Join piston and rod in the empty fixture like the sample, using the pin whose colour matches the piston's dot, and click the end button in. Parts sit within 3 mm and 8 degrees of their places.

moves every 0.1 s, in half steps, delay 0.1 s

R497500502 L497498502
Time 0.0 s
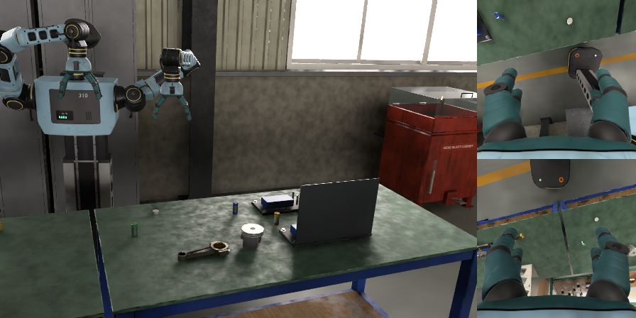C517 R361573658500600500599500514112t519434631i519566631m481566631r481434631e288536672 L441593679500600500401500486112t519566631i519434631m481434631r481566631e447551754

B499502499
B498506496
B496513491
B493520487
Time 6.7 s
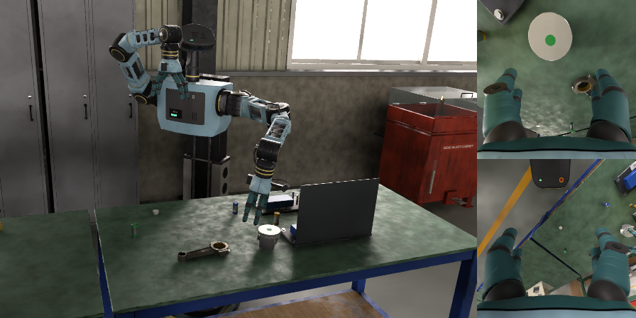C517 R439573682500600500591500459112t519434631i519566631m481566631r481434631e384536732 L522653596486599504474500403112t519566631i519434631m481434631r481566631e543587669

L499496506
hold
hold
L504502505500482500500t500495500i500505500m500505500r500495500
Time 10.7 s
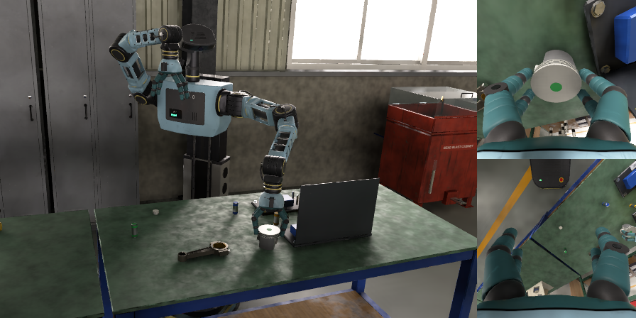C517 R439573682500600500591500459112t519434631i519566631m481566631r481434631e384536732 L535669596499599486600500490064t519539631i519458632m481459632r481540631e550589675

Lt500488498i500518498m500517498r500484498
Lt500480497i500529495m500529495r500473495
Lt500480496i500530494m500529494r500472494
L497492505500498500500
L494482506498494499500
L477478513498480499500i500530494
L453482525500456500500
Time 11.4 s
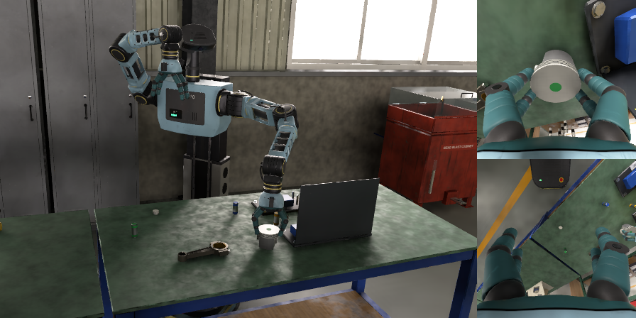C517 R439573682500600501591500459112t519434631i519566631m481566631r481434631e384536732 L535668596499599486600500492061t519537631i519460632m481460631r481538631e551589675

L428492537500434500500
L410500545500416500500
L410506545500416500500e481492485
L424506537500428500500e477494483
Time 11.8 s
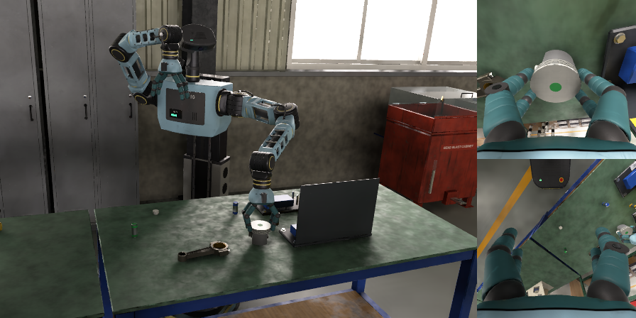C517 R439573682500600500591500459112t519434631i519566631m481566631r481434631e384536732 L524667601505599487596499527061t519537631i519460632m481460631r481538631e550588675

L445504527499448502500e481494485
L467502519499466502500
L482500513499480502500
hold
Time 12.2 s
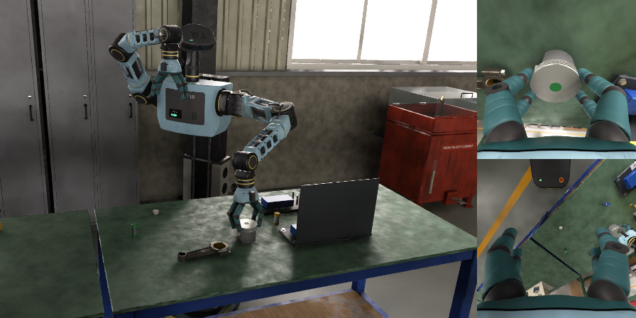C517 R439573682500600500591500459112t519434631i519566631m481566631r481434631e384536732 L515668605508599488584500554061t519537631i519460632m481460631r481538631e548587673

hold
L498496504502500501500
hold
hold
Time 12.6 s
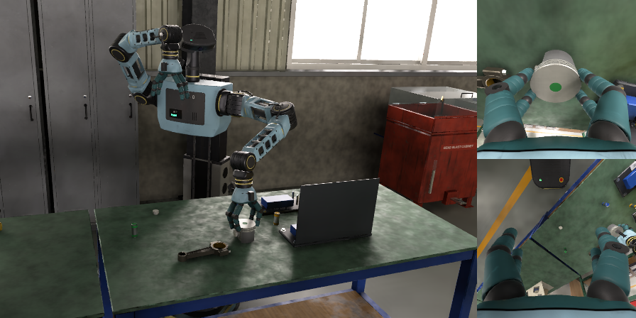C517 R439573682500600500591500459112t519434631i519566631m481566631r481434631e384536732 L515668605508599489583500556061t519537631i519460632m481460631r481538631e548587673

hold
L498498504498500499500t499486499i500523497m500522497r500480497
Lt500495500i500508500m500507500r500493500
Lt500501500i500499500m500499500r500501500
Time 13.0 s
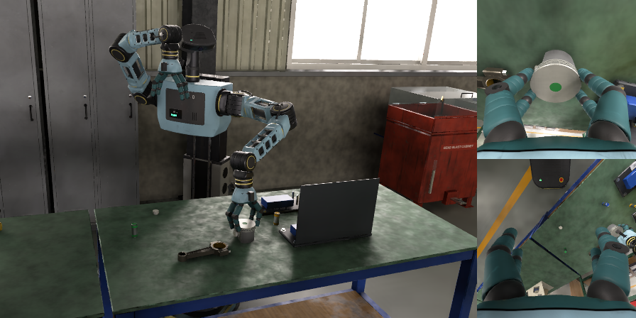C517 R439573682500600500591500459112t519434631i519566631m481566631r481434631e384536732 L515669605508599489583500556062t519538631i519459632m481460632r481538631e548587673

Lt500503500i500497500m500497500r500503500
Lt500505500i500495500m500495500r500505500
Lt500518499i500483499m500483499r500518499
Lt500519500i500482499m500481499r500518499
Lt500513500i500489499m500488499r500514499
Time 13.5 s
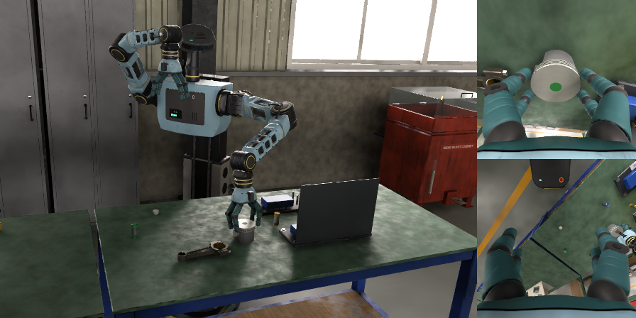C517 R439573682500600500591500459112t519434631i519566631m481566631r481434631e384536732 L515668605508599488583500556083t519549631i519450632m481450632r481548632e548587673

Lm500496500r500506500
Lr500501500
L501498503500502500500t499499500i500501500m500501500
L500498504496516498500
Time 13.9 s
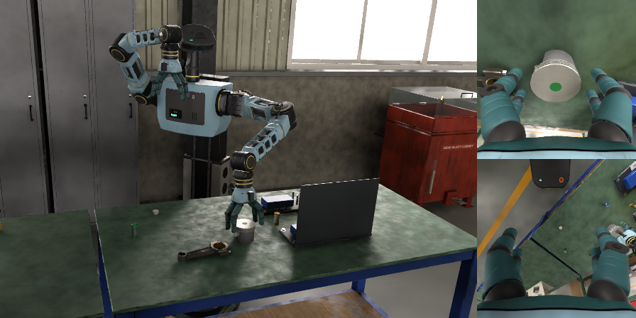C517 R439573682500600500591500459112t519434631i519566631m481566631r481434631e384536732 L515668605508599488583500556099t519558631i519443631m481442631r481557631e548587673

L500502504491536495500
L500504504483562493500
L502508505477584492500
L503510506472598494500
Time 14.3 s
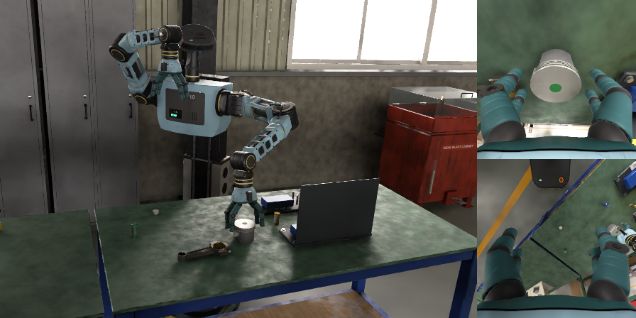C517 R439573682500600500591500459112t519434631i519566631m481566631r481434631e384536732 L515669605506598479595500531098t518557631i519443631m481443631r481557631e552588676

L503510506471604496500
L503510506470604502500
L502510505470606505500
L504510505472606510500
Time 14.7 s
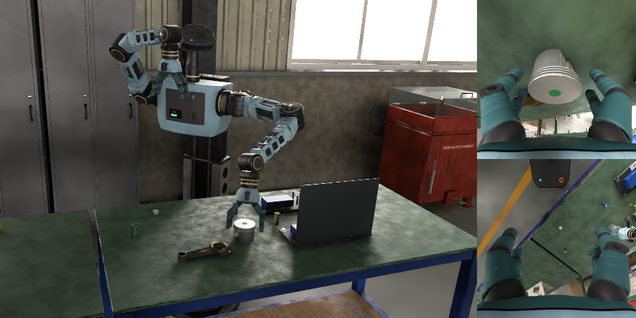C517 R439573682500600500591500459112t519434631i519566631m481566631r481434631e384536732 L515671606490593465596501473098t518557631i519443631m481443631r481557631e559590684

L505512503472606515500
L506510501476602519500
L508508498478596520500
L506504497481580519500
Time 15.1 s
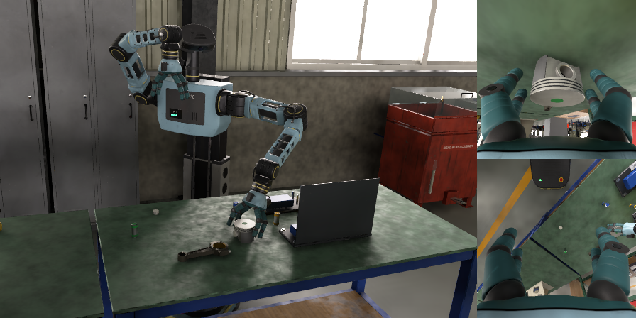C517 R439573682500600500591500459112t519434631i519566631m481566631r481434631e384536732 L515674606462587468566501425098t518557631i519443631m481443631r481557631e562591688

L502502496486562518500
L501500498489540512500
L498498499494524508500
L499496502495512504500
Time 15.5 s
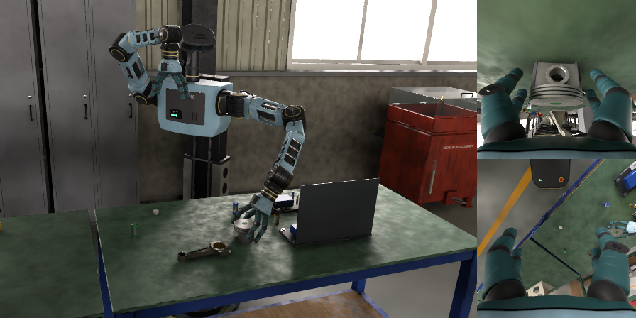C517 R439573682500600500591500459112t519434631i519566631m481566631r481434631e384536732 L516674605447581475542500409098t518557631i519443631m481443631r481557631e560593685

hold
hold
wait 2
Lt500493500i500507500m500506500r500493500
Lt500487500i500513500m500512500r500487500
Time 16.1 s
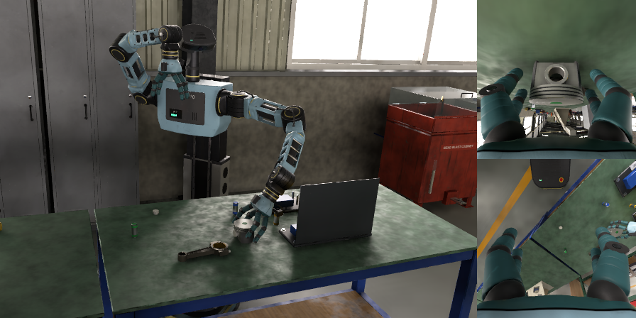C517 R439573682500600500591500459112t519434631i519566631m481566631r481434631e384536732 L516674605445580476540500408098t518557631i519443631m481443631r481557631e560593685

Lt500487500m500512500
Lt500488500i500512500m500512500r500488500
Lt500488500i500512500m500512500r500488500
Lt500494500i500512500m500512500r500488500
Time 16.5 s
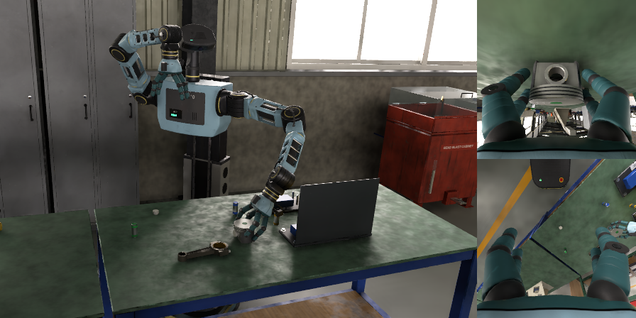C517 R439573682500600500591500459112t519434631i519566631m481566631r481434631e384536732 L515674605446580476540500408069t518542631i519456631m481456631r481543631e560593685

Li500505500m500505500r500495500
L498498504t500489499i500517499m500517499r500484499
Lt500481497i500528495m500528495r500472495
Lt500479497i500532494m500532494r500468494
L498494504
L500474504t500480497
L501448507501496498500r500470494
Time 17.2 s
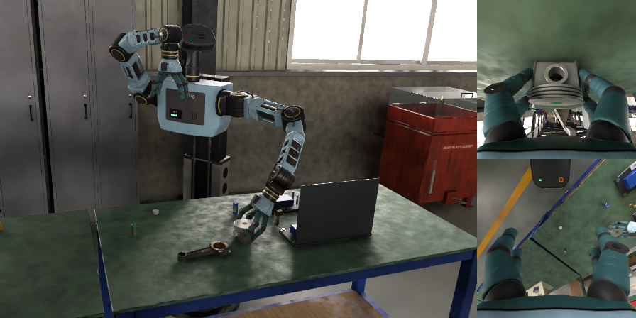C517 R439573682500600500591500459112t519434631i519566631m481566631r481434631e384536732 L515674605446581476540500408063t519539631i519460631m481459631r481540631e560593685

L509426516505484491500
L520416531510466485500
L535416546518444475500
L546424558523424469500
